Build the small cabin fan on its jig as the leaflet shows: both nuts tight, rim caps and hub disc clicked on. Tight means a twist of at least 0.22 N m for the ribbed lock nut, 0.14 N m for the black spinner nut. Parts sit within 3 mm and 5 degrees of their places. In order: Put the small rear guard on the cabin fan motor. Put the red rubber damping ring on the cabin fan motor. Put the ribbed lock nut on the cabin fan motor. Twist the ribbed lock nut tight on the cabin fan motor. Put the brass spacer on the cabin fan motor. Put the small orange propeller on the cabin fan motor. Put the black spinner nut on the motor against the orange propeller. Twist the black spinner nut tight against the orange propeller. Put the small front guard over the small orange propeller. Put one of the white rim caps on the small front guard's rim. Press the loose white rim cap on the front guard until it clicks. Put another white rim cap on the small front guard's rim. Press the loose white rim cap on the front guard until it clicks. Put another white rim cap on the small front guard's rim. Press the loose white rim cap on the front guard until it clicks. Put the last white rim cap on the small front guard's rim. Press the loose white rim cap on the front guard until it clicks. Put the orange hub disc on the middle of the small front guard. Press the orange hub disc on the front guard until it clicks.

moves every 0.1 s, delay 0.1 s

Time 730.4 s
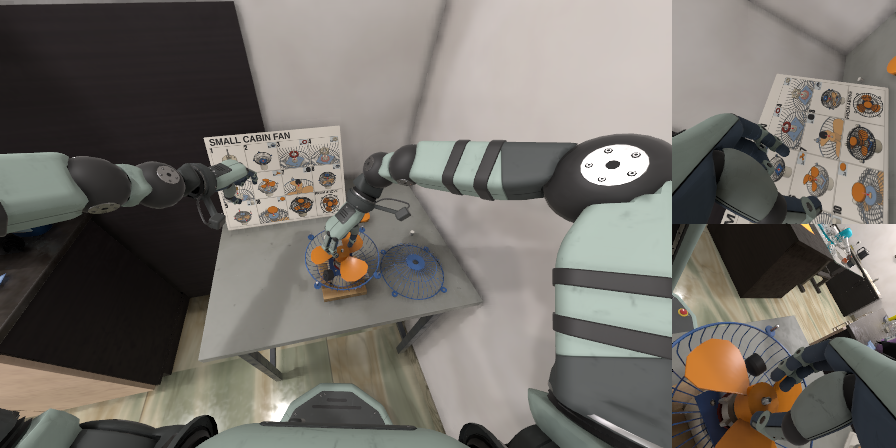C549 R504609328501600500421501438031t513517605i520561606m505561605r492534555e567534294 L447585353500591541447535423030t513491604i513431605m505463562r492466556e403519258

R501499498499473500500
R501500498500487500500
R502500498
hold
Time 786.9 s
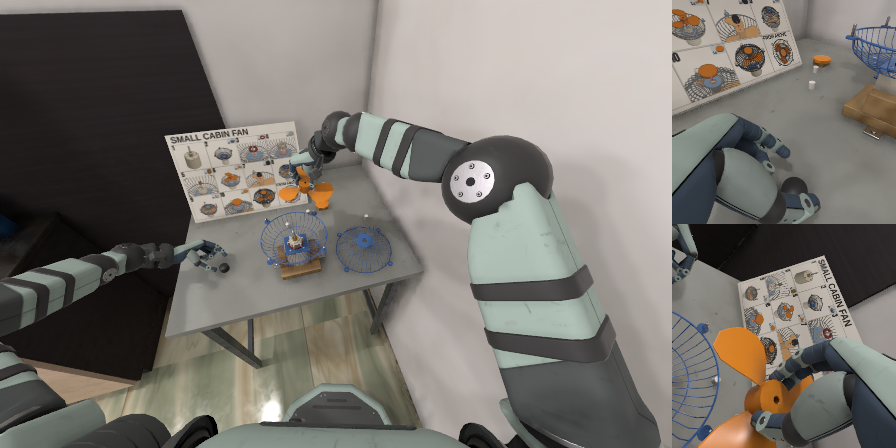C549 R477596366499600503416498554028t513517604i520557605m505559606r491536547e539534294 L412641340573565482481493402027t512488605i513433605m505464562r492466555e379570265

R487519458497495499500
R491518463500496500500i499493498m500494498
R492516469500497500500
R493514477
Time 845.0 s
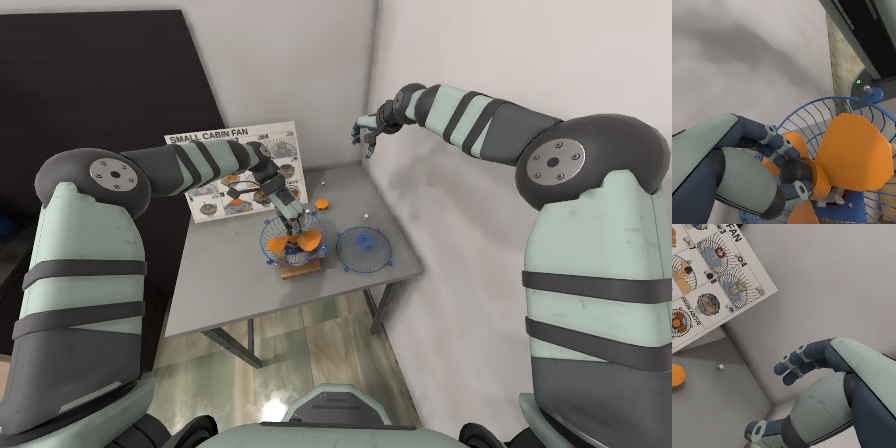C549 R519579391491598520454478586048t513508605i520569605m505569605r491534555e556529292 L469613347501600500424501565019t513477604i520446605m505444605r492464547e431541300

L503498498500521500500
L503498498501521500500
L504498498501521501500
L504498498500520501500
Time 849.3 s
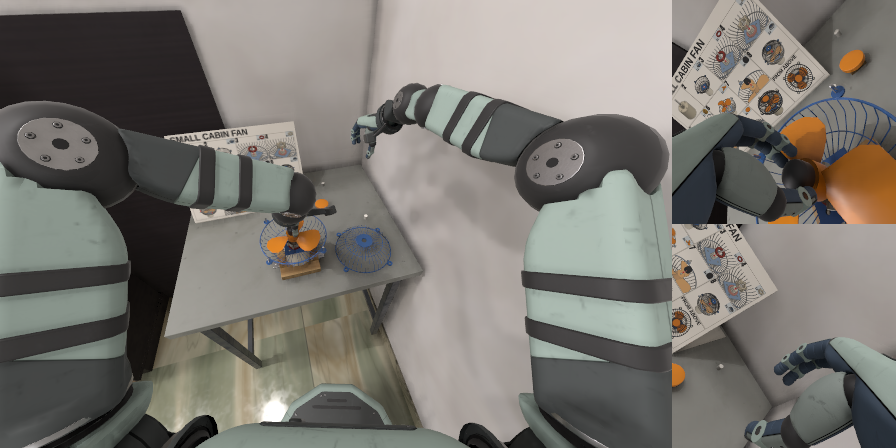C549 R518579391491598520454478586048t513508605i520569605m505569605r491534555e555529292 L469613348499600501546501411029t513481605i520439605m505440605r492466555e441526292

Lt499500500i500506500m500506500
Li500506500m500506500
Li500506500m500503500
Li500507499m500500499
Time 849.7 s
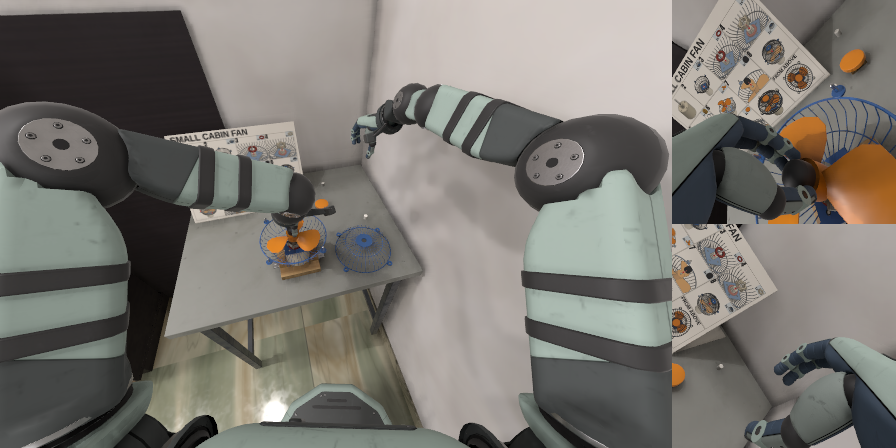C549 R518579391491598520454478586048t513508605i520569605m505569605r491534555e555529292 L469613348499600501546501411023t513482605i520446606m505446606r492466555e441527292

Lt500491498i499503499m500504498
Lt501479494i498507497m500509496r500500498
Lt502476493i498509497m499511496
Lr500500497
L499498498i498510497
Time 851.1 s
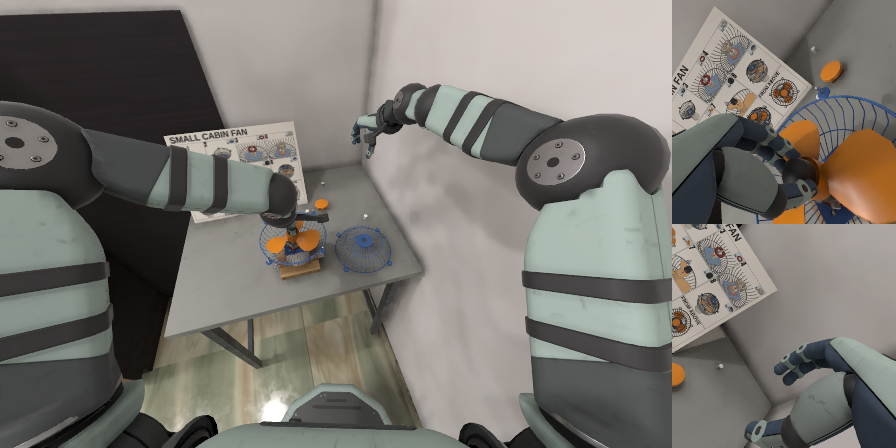C549 R518579391491598520454478586048t513508605i520569605m505569605r491534555e555529292 L469614348499600501522501402019t518478604i520446605m504448605r492465548e435526290

L500498499500529500500t495473489r500499499
L501498498500525500500t493473489m500511494
L501498498500517500500
L500499499500495500500t490473490i498517494
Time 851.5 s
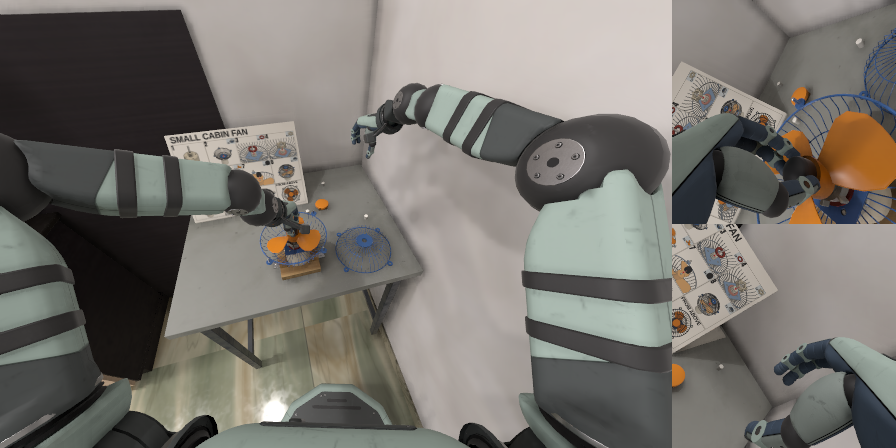C549 R518579391491598520454478586048t513508605i520569605m505569605r491534555e555529291 L469614348499600501485501401018t521478604i520446606m504449605r492464547e421528288

hold
Lt489473489m501511495
hold
hold
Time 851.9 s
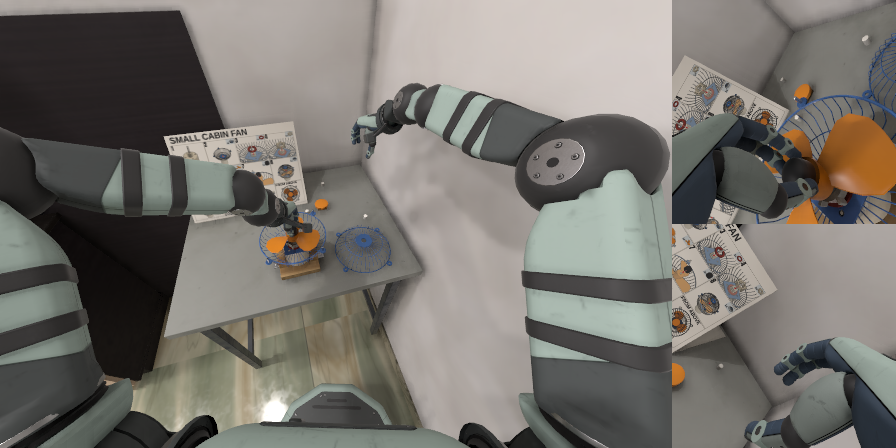C549 R518579391491598520454478586048t513508605i520569605m505569605r491534555e555529292 L469614348499600501493501400018t518478604i521447605m504448605r492464547e422528288

Lt497482495i497510497m500508497
Lt498496499i499502499m500502499
Lt500501500i500499500m499500500
Lm500499500
Lt499500500m500499500
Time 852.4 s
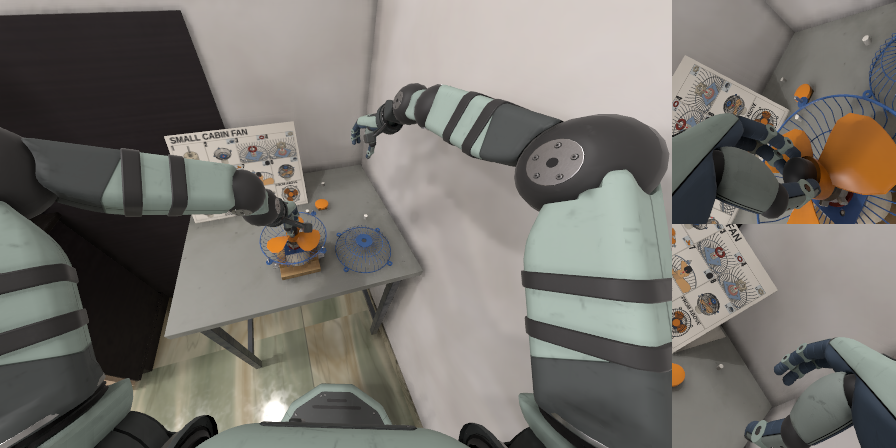C549 R518579391491598520454478586048t513508605i520569605m505569605r491534555e555529292 L469614348499600501493501400021t519480605i521445606m504447605r492464547e422528288

Lt498500500i500499500m500499500
Lt498502500i500498500m500497500
hold
L501497499t499502499i500498499
L501491499t498504500i499495500m500494500r500501503
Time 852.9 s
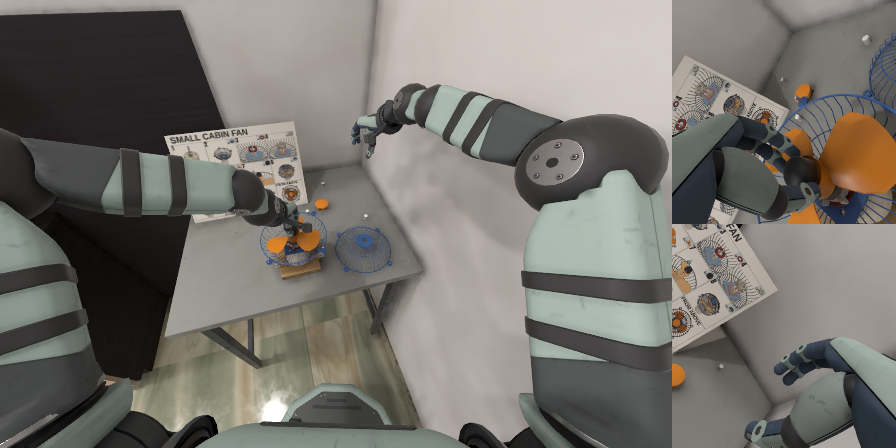C549 R518579391491598520454478586048t513508605i520569605m505569605r491534555e555529292 L469614348499600501492501400026t518482605i522443606m504445605r492464547e422528288

L501484498t497504500i499494500m501493500r500501504
L500479498t496502500i499495500r500501504
L500479499m501496500r500501505
L500486500r500501504
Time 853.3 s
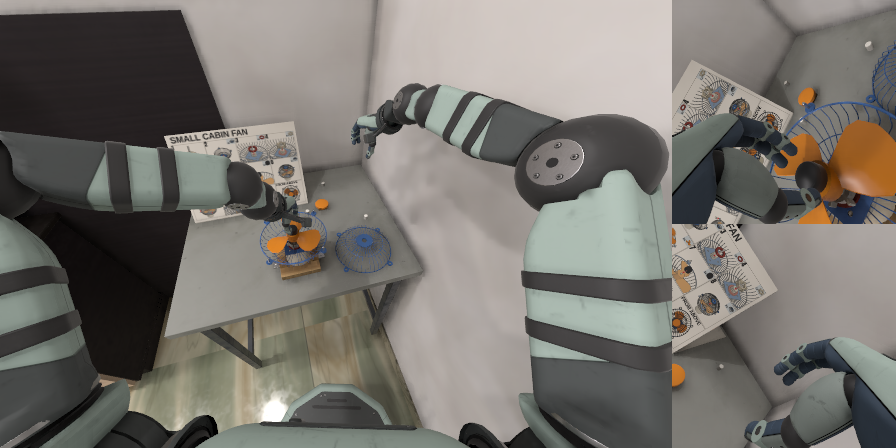C549 R518579391491598520454478586048t513508605i520569605m505569605r491534555e555529292 L469608348499600501492501400035t515486605i521437605m505438605r492465551e422525286

Lr500501504
hold
hold
hold
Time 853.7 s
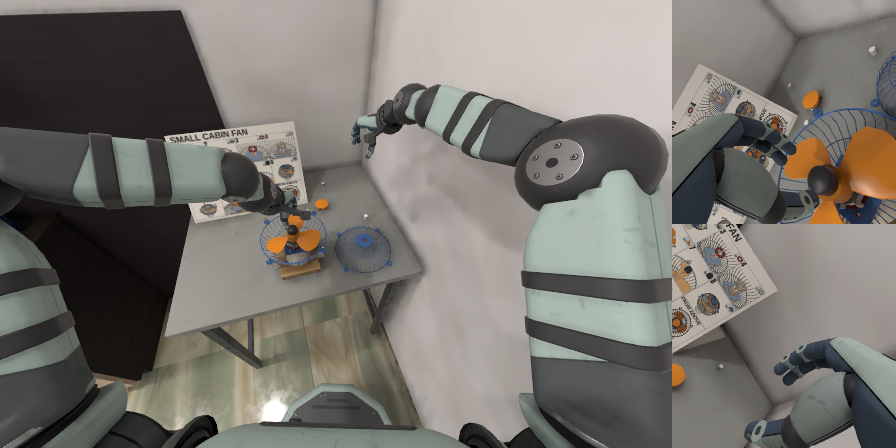C549 R518579391491598520454478586048t513508605i520569605m505569605r491534555e555529292 L469605348499600501492501400036t513486604i520436605m505436605r492466555e422524284

R502488496504501500500 L513499499506505499500i499499500m500499500
R505475494508502501500 L526500500512511497500t499504500i499496500m500496500
R507464491511502501500 L536501500517515496500t499507500i500492500m500492500
R508461490512502501500 L541502501519517495500t500508500i500492500m500492500e501514514
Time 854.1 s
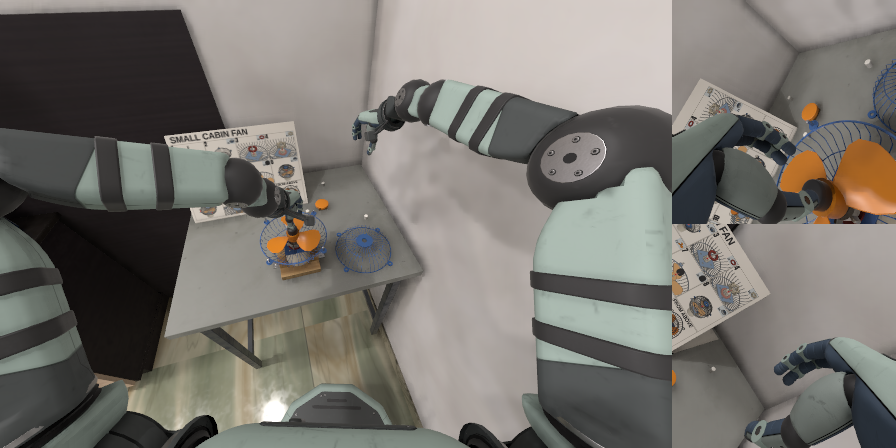C549 R520572390491596527455471585048t513508605i520569605m505569605r491534555e557523287 L476605349503599512482512402040t513487604i520434605m505434606r492466556e423525286

R507463492512502501500 L542505504520518495500t500506500
R506468494510502501500 L541509507518517495500t500503500
R504476495508502500500 L542515510510516497500
R504482496506502500500 L543520514501515500500
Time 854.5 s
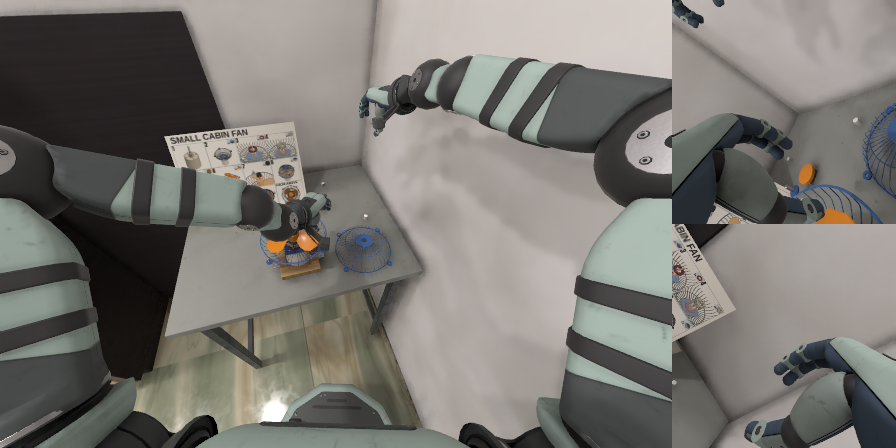C549 R522559388490591541458459581048t513508605i520569605m505569605r491534555e559517281 L492607352513593534463537415053t513494604i520428605m505427605r492466556e424531292

R503489497 L543526517496515503500
L541529518494514504500
L538531517493514504500
L535531516493513503500
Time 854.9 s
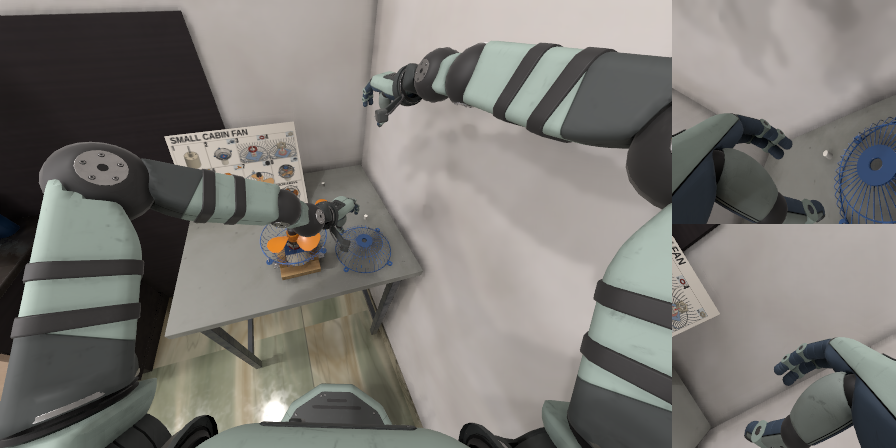C549 R523554387491588546459454579048t513508605i520569605m505569605r491534555e559515278 L510617359517594528444533424054t512494604i520427605m505427605r492466556e436541301

L530528512495509502500
R499499498 L526523506497505501500e525528510
L520518501
L514514498
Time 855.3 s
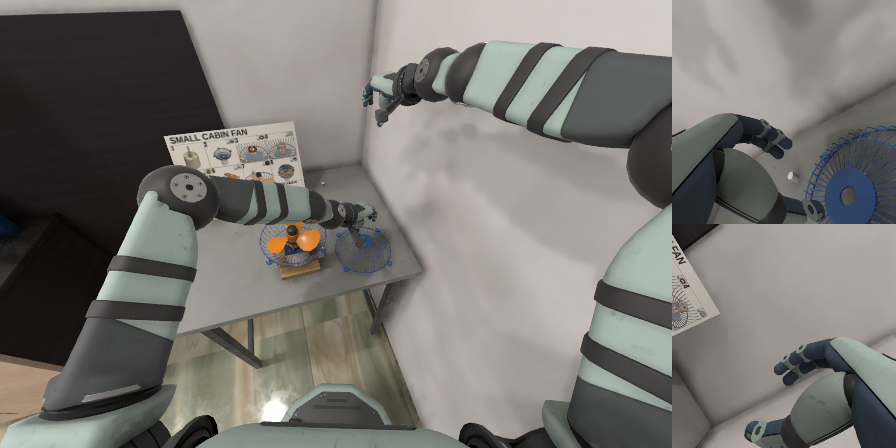C549 R523554387491588546459455579048t513508605i520569605m505569605r491534555e559515278 L523629364517597518433525430054t512494604i520427605m505427605r492466556e448552306

L507507498
L502502498
hold
hold
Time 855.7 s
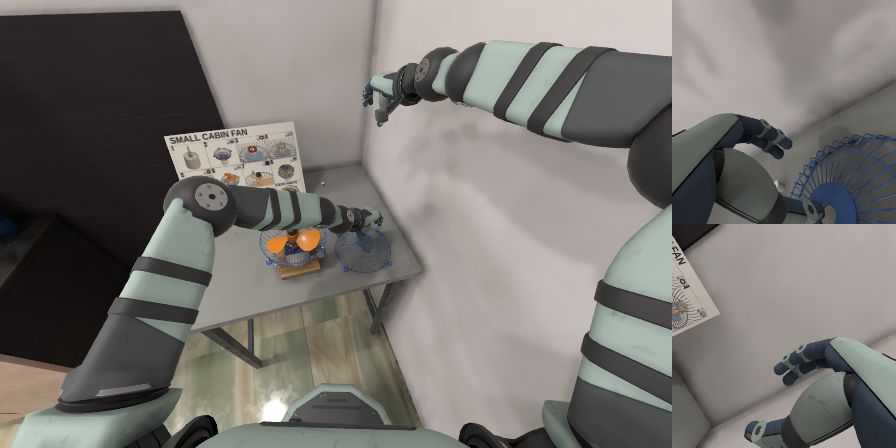C549 R523554387491588546459455579048t513508605i520569605m505569605r491534555e559515278 L527634364517597518433525430054t512494604i520427605m505427605r492466556e451556307

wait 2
R498499499 L499499500
R497499499
hold
L499499499
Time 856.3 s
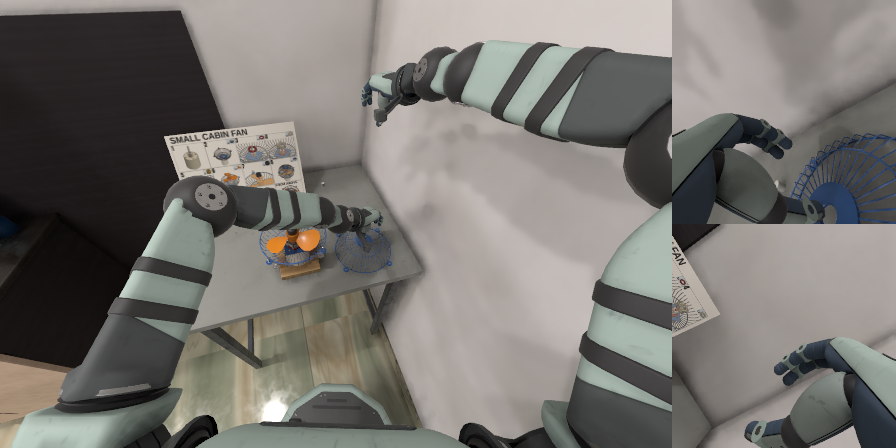C549 R522554387491588546459455579048t513508605i520569605m505569605r491534555e559515278 L527633365517597518433525430054t512494604i520427605m505427605r492466556e451556307

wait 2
L500501500
L500503501
L500505501
L500505501
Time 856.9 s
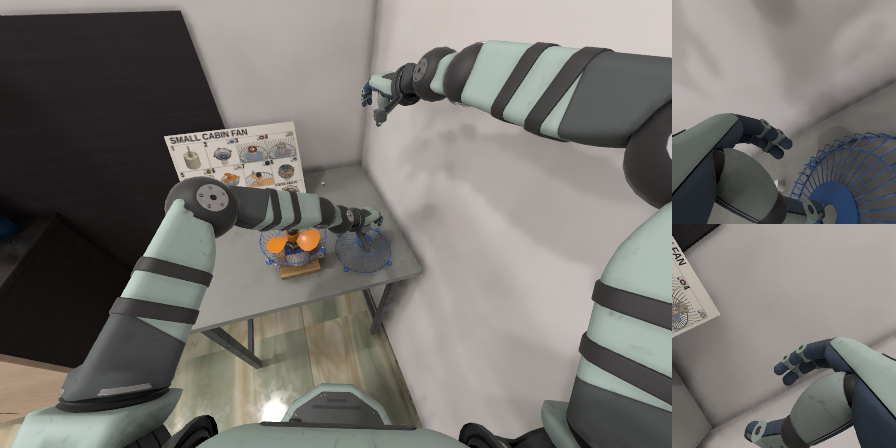C549 R522554387491588546459455579048t513508605i520569605m505569605r491534555e559515278 L527634365517597518433525430054t512494604i520427605m505427605r492466556e452556307

L500505500
L499504499
L499504499
L499504499
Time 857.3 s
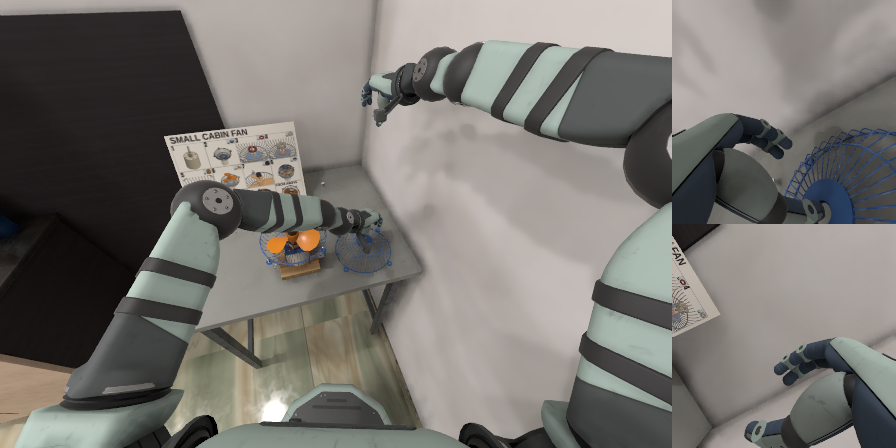C549 R522554387491588546459455579048t513508605i520569605m505569605r491534555e559515278 L527636366517597518433525430054t512494604i520427605m505427605r492466556e452558307

L500504499
L501504499
L501504500
L501504500
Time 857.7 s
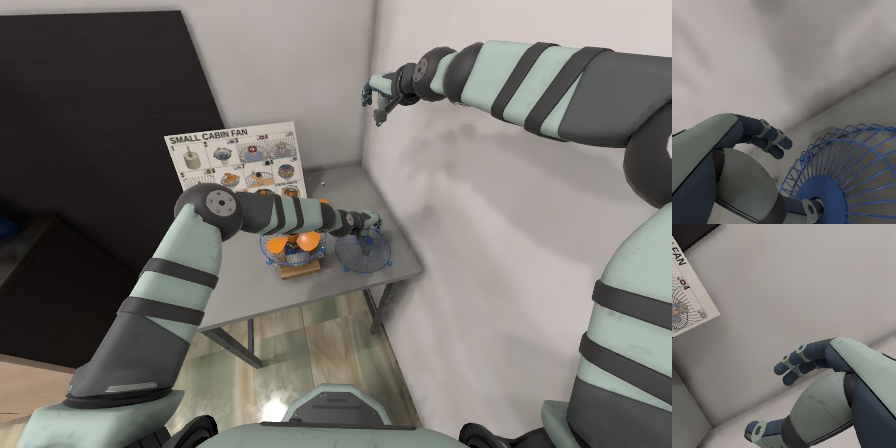C549 R522554387491588546459455579048t513508605i520569605m505569605r491534555e559515278 L527639366517597518433525430054t513494604i520427605m505427605r492466556e453560308

L501504500
L500503499
L500502499
hold
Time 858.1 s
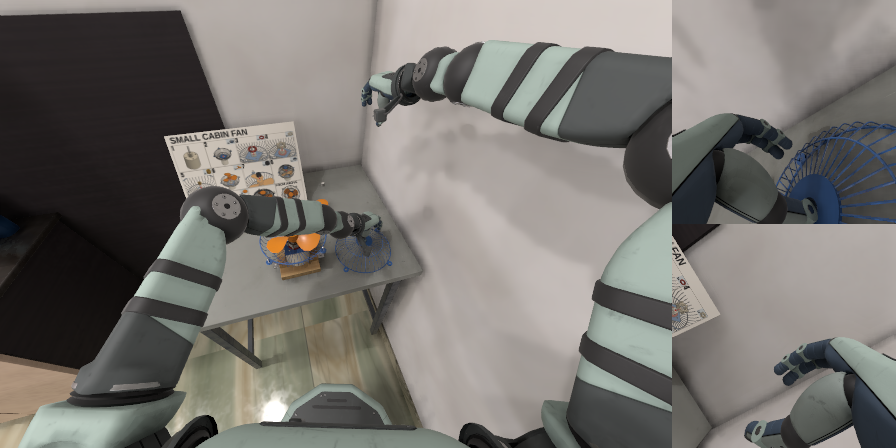C549 R522554387491588546459455579048t513508605i520569605m505569605r491534555e559515278 L527640366517597518433525430054t512494604i520427605m505427605r492466556e454561308

hold
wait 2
L498500498t500498500i500503500m500502500
L497500497t500496500i500502500m500501500
L497500497t501492500i500504500m500504499r500500499
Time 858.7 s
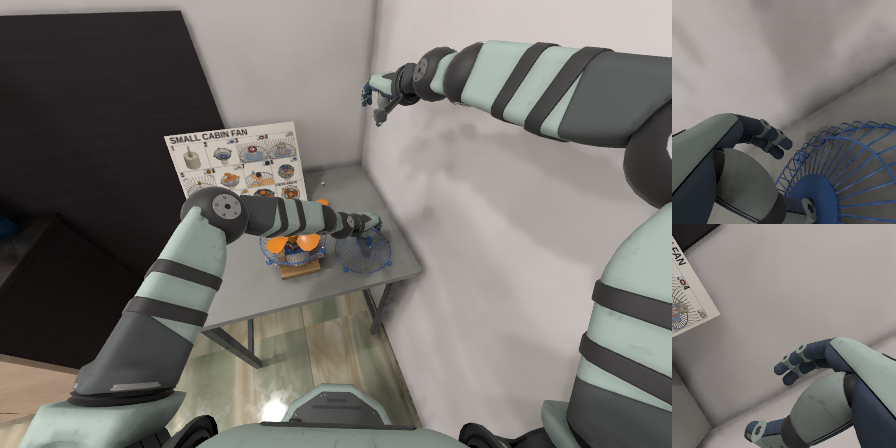C549 R522554387491588546459455579048t513508605i520569605m505569605r491534555e559515278 L527641366517597517433524430051t512492604i520429605m505428605r492466556e454561308

L498500497t501491499i500504500m500504499r500500497
L498500497t501488499i500505500m500505499
L498500498t500494499i500502500m500502500
L498501498t500493499i500502500m500502500r500500498
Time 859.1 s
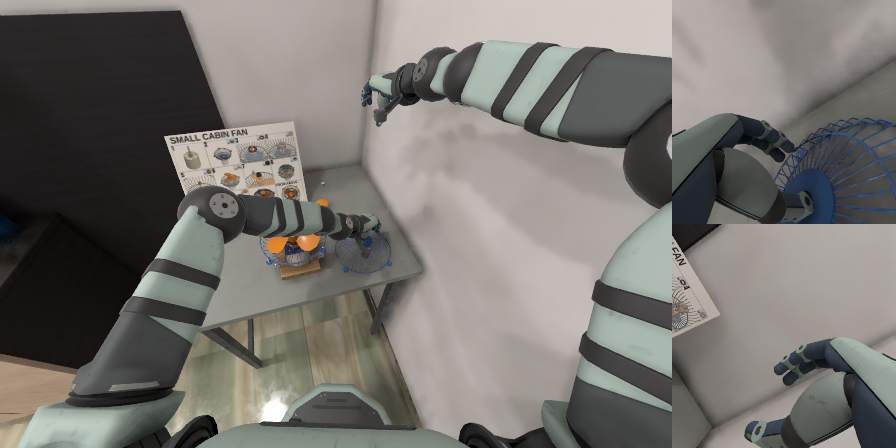C549 R522554387491588546459455579048t513508605i520569605m505569605r491534555e559515278 L526641365517597517433524430038t513484604i520434605m505433604r492466553e453561308

L498501497t500498500i500499500m501500500r500500498
L497501497t500495499i500501500m500501500r500500498
L497501497t501495499i500502500m500501500r500500498
Lt501488497i500509499m500509499r500500498
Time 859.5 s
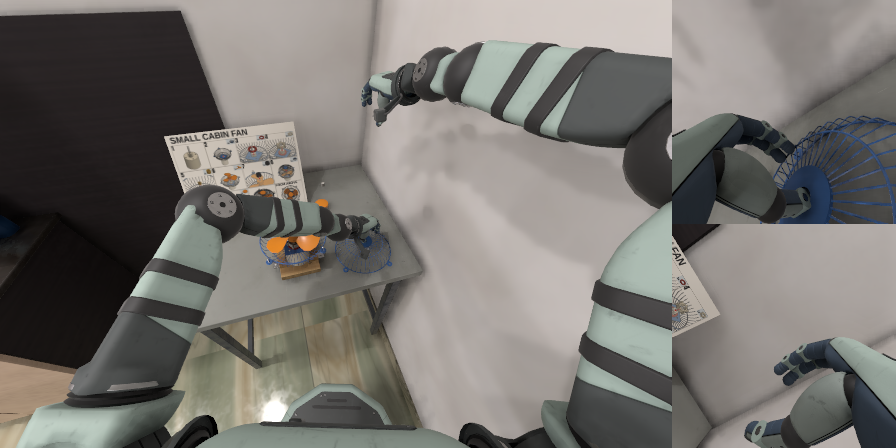C549 R522554387491588546459454579048t513508605i520569605m505569605r491534555e559515278 L526641364517597517433524430035t513482604i520434605m505433605r492466551e452560308

Lr500500498
Lr500499498
Li499506499
hold
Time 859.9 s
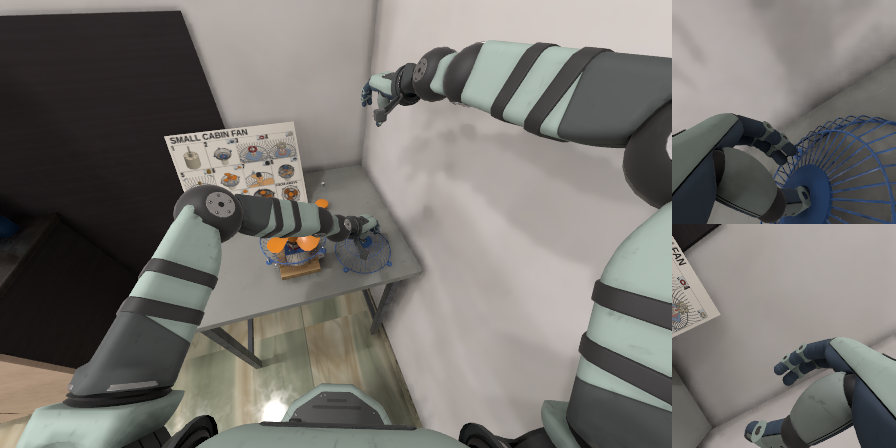C549 R522554387491588546459455579048t513508605i520569605m505569605r491534555e559515278 L526641364518597518433525430030t513481604i520438605m506437604r492465548e452560308

Lr500499499
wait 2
L498492498
L496481496500500500500
L497467496
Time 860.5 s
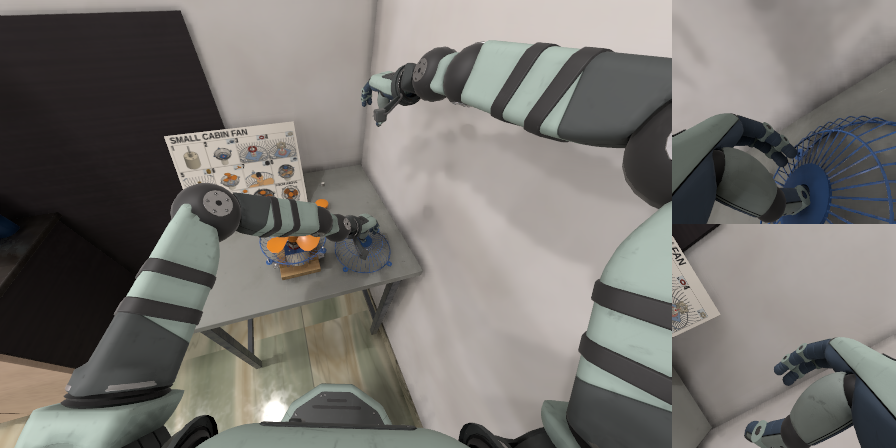C549 R522554387491588546459455579048t513508605i520569605m505569605r491534555e559515278 L525639364518597518433525430027t513480604i519441604m506439604r492465547e451559308

L499458496501499500500r499499499
L504452500501498500500e497475492
L508452503500498500500e502478492
L509452505500498500500
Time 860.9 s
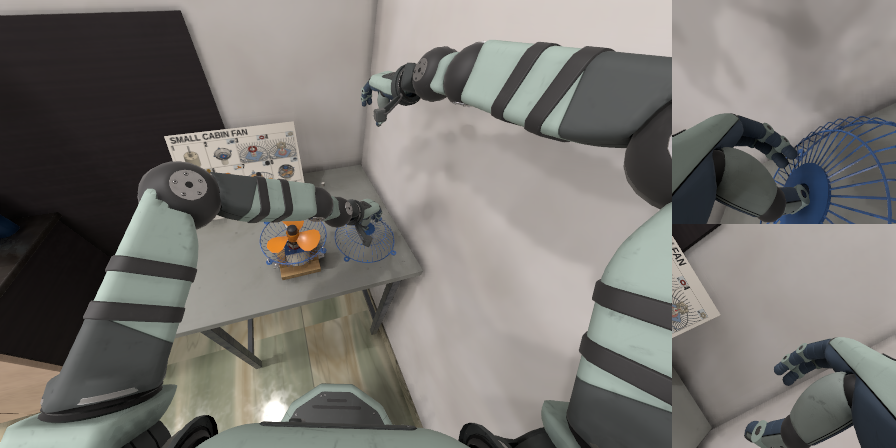C549 R522554387491588546459454579048t513508605i520569605m505569605r491534555e559515278 L526622363518596520434526429025t513479604i519442604m506440604r491464546e449549305

L506452505500498500500
L494455501500498500500
L479460498500498500500
L465471493500498500500
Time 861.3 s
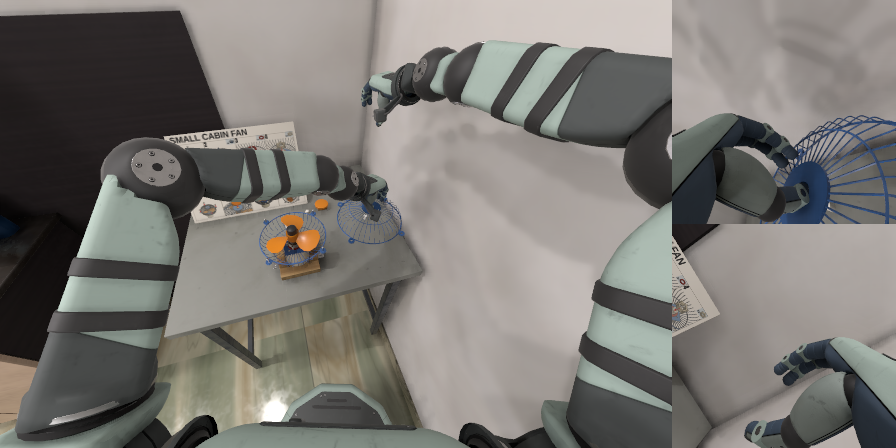C549 R522554387491588546459455579048t513508605i520569605m505569605r491534555e558515278 L525603365517597520437526427024t513478604i519442604m506441604r491464546e448538300

L456482491500498500500
L452490489500498500500
L452493489500498500500e458495487
L452494489e458498485
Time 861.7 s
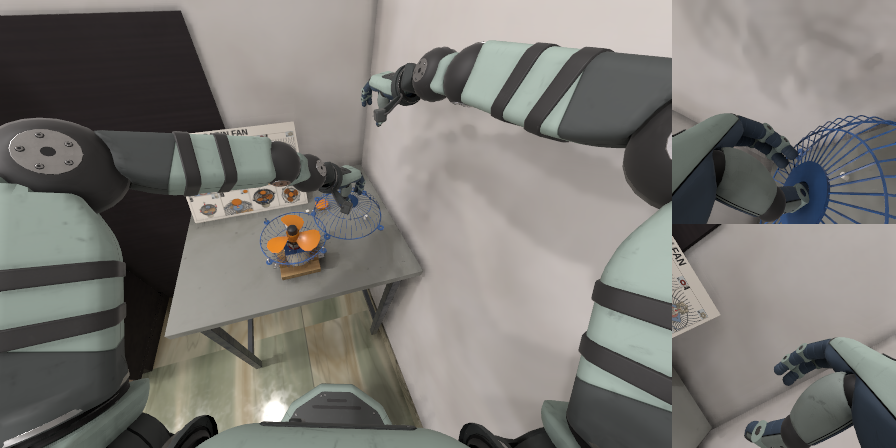C549 R522554387491588546459455579048t513508605i520569605m505569605r491534555e559515278 L508596361517596521439527426024t513478604i519442604m505441604r491464546e434531294

L453494488500499501500e459499483
L454494488500498501500
L455496489
L460501490499499500500
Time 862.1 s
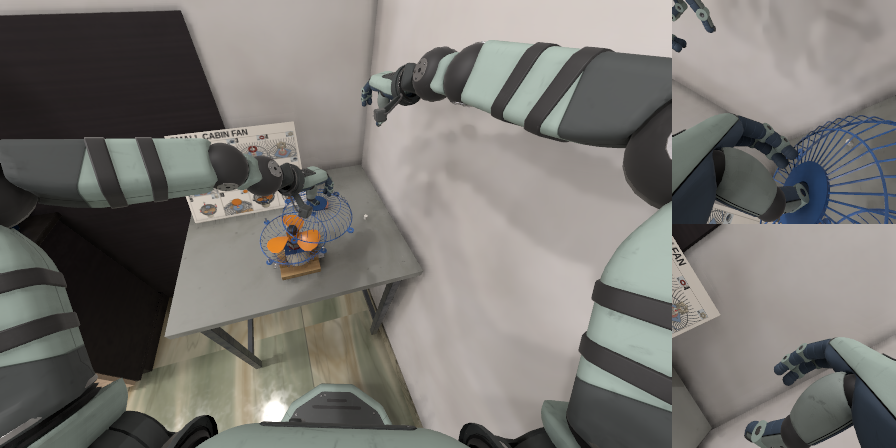C549 R522554387491588546459455579048t513508605i520569605m505569605r491534555e559515278 L488593356516596522440527424024t513478604i519442604m505441604r491464546e417530287

L467505491
L476508493
L483509495
L492505497
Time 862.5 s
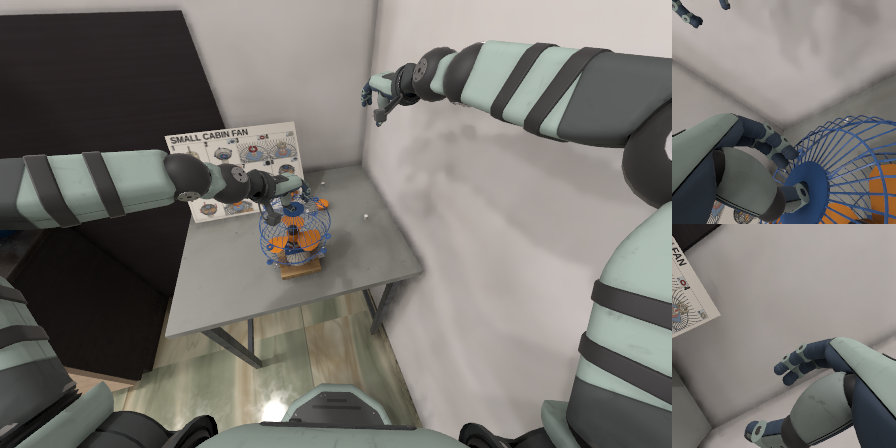C549 R522554387491588546459455579048t513508605i520569605m505569605r491534555e559515278 L475596353516596521441526424024t513478604i519442604m505441604r491464546e405532280

hold
L501499499
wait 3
L501499499
L502499499
hold
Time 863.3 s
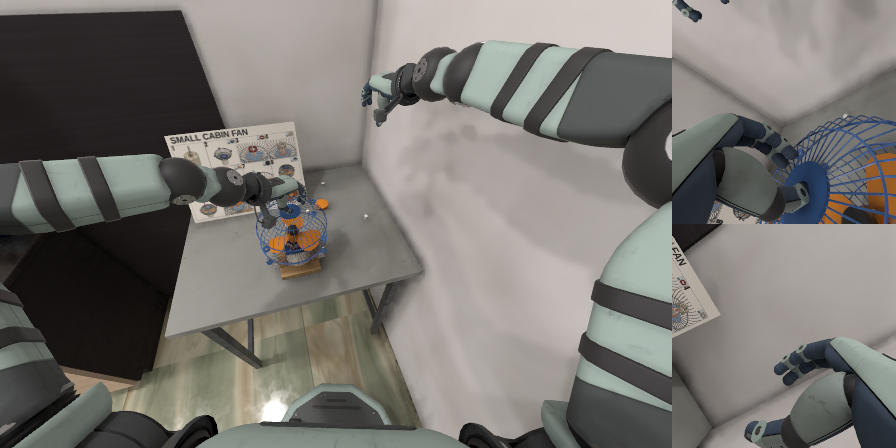C549 R522554387491588546459455579048t513508605i520569605m505569605r491534555e559515278 L474597353516596521441526424024t513478604i519442604m505441604r491464546e403533280

hold
hold
L498506496501500498500
L496512494502500497500
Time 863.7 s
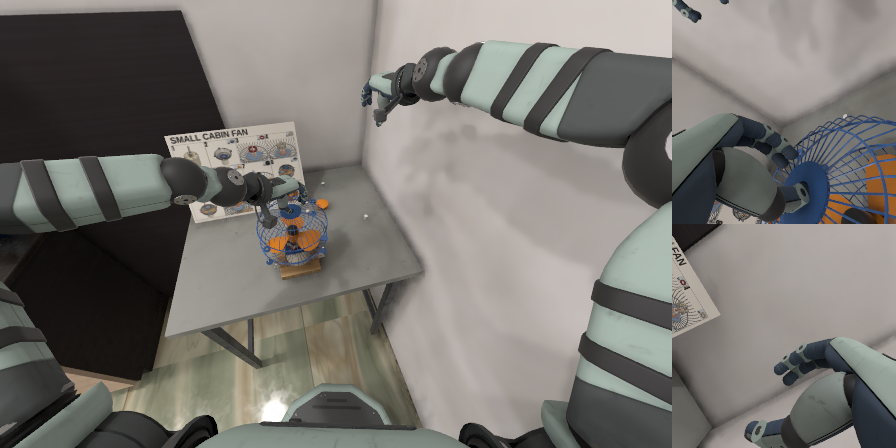C549 R522554387491588546459455579048t513508605i520569605m505569605r491534555e559515278 L474597353516596521441527424024t513478604i519442604m505441604r491464546e403533280

L496514495
L498512497
L500507498
hold
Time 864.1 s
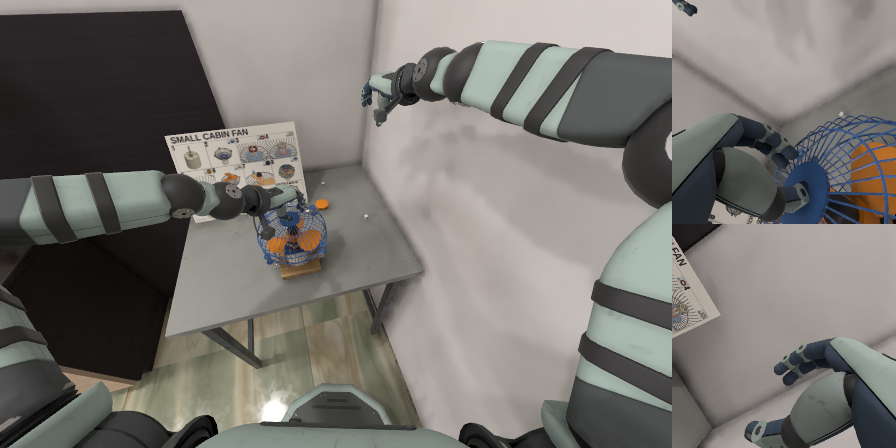C549 R522554387491588546459455579048t513508605i520569605m505569605r491534555e559515278 L473603352519596522441529424024t513478604i519442604m505441604r491464546e400537280

L501499499
L501499499
hold
L501501499
L501503499
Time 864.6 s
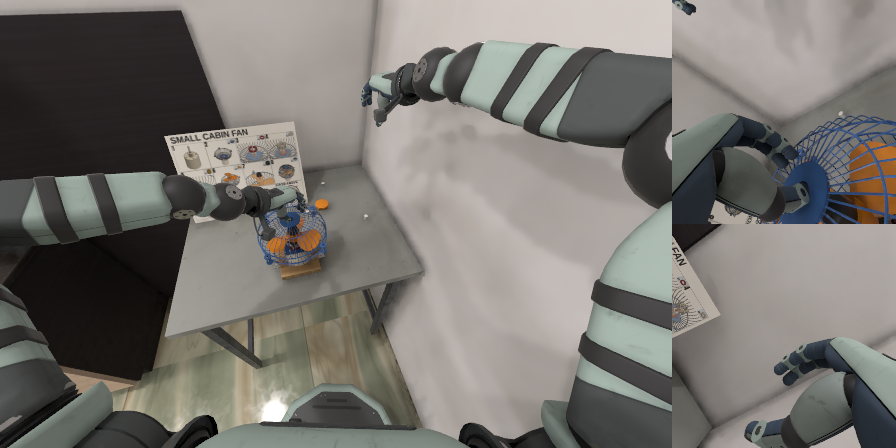C549 R522554387491588546459455579048t513508605i520569605m505569605r491534555e559515278 L473603352519596522441529424024t513478604i519442604m505441604r491464546e400537280

L501504499
L501504499
L501503499
L501503499
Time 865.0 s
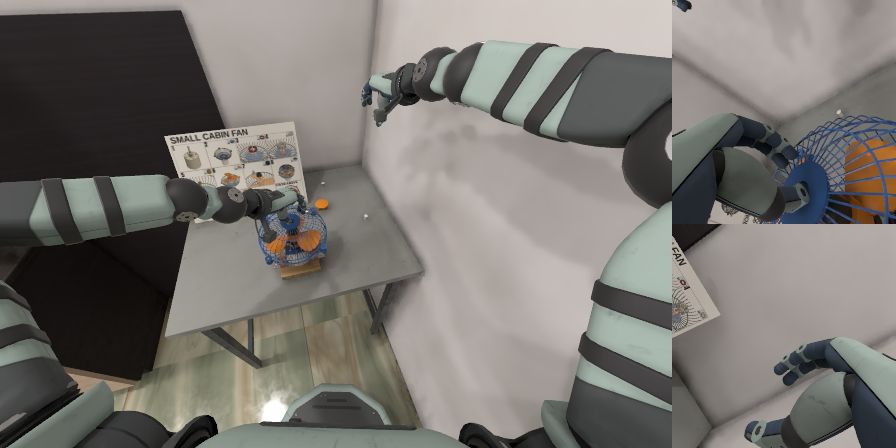C549 R522554387491588546459455579048t513508605i520569605m505569605r491534555e559515278 L473606352519596522441529424024t513478603i519442604m505441604r491464546e401538281

L501504499
L500504499
L500504498
L500504498
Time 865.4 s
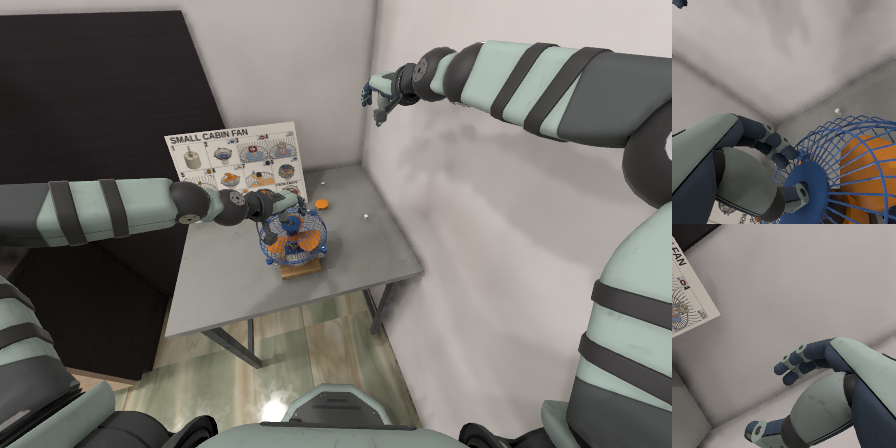C549 R522554387491588546459455579048t513508605i520569605m505569605r491534555e559515278 L473607352519596522441529424024t513478603i519442604m505441604r491464546e401539282

L501504499
L500504499
L500504499
L500499499
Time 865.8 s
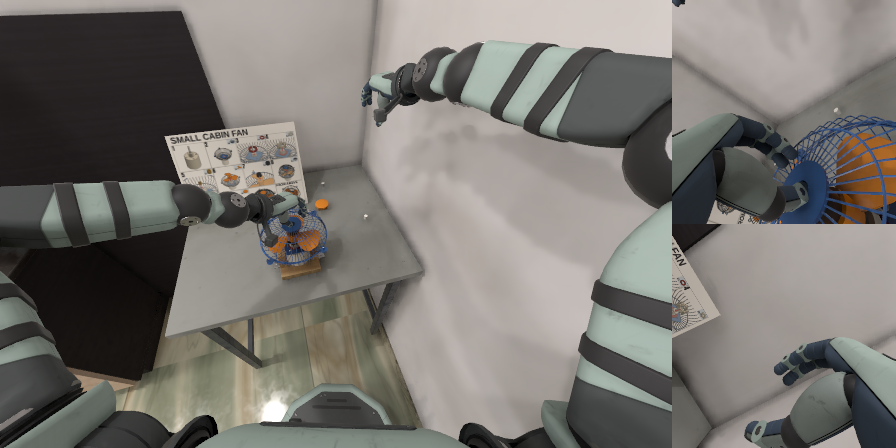C549 R522554388491588546459454579048t513508605i520569605m505569605r491534555e559515278 L473608352519596523441530425023t513477603i519442604m506441604r491464546e401539283

hold
hold
hold
hold
hold
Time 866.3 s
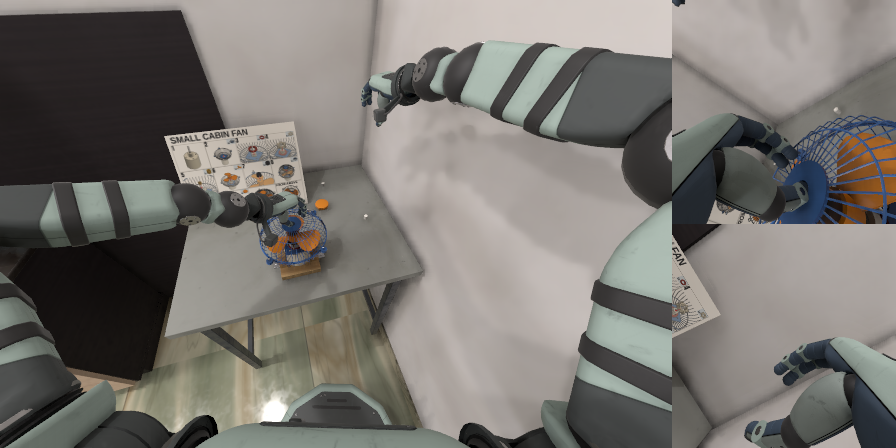C549 R522554387491588546459455579048t513508605i520569605m505569605r491534555e559515278 L473608352519596522441529424023t513477603i519442604m506441604r491464546e401539282

hold
L501499500t500494499i500501500r500500501
L502499501t500499500i500499501m500500501r501501504
L503498502t500507501i501494501m500495501r501502506
L504498502t500505501i501496501m500497502r501503506
L504499502t499508501i501495501m500495501r500501506
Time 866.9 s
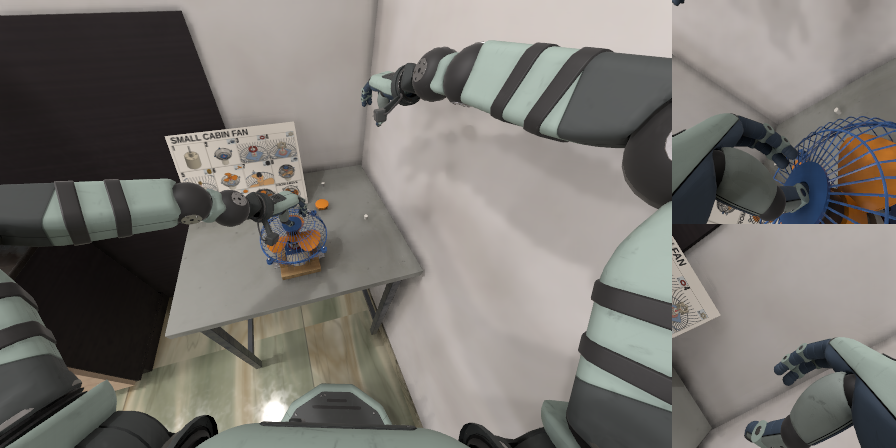C549 R522554388491588546459454579048t513508605i520569605m505569605r491534555e559515278 L474608353519596522441529424026t513479604i519441605m506440604r492465550e402539283

L503499502t500504500i500499500m500499500
L503499502t500507500i500497500m500497500
L502499502t500510500i500494500m500494500
Lt500513499i500491500m500491500
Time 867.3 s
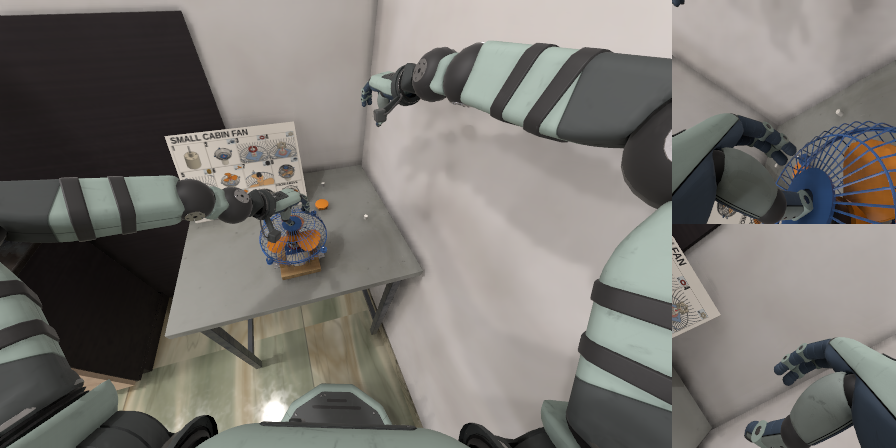C549 R522554388491588546459455579048t513508605i520569605m505569605r491534555e559515278 L475607354519596522441529424037t513486605i520437605m506436605r492466555e403538284

L501498499t500513499
L500496497t499513499
L499495496
L498492497
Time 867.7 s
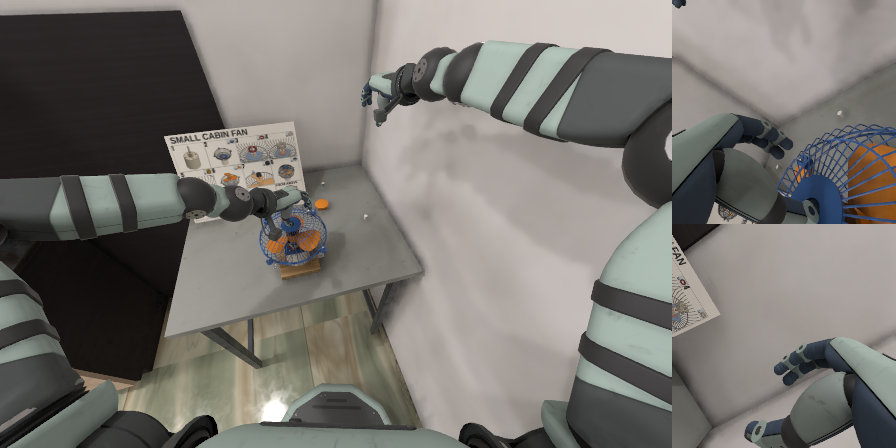C549 R522554387491588546459455579048t513508605i520569605m505569605r491534555e559515278 L475606354518596522441529424056t513496604i520428605m506428605r492466556e403538283

L498489496
L497484495t500504500
L497482494t500502500
L498488496t500496500
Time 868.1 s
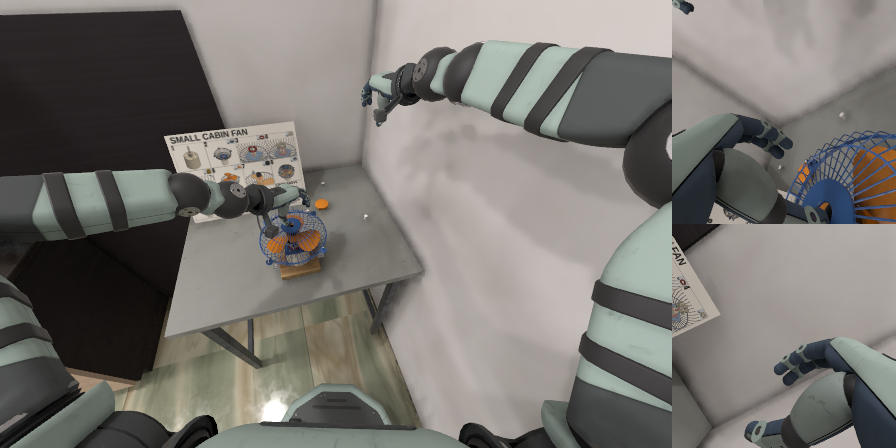C549 R522554387491588546459455579048t513508605i520569605m505569605r491534555e559515278 L474602353519596522441529424060t512501604i520428605m506427605r492466556e402536281

L500495498t500494500
L501499500t500494500
hold
hold
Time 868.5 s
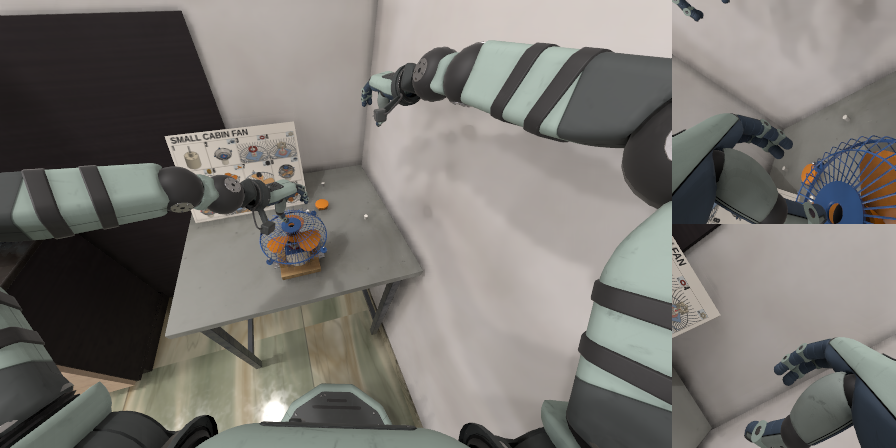C549 R522554388491588546459455579048t513508605i520569605m505569605r491534555e559515278 L473599353519596522441529424056t512496604i520428605m506427605r492466556e401535279

hold
L497495508505491500500t500495500i500503500m500503500
L495492519509482500500t500492500i500507500m500507500
L495495526511477500500t500489500i500510500m500510500
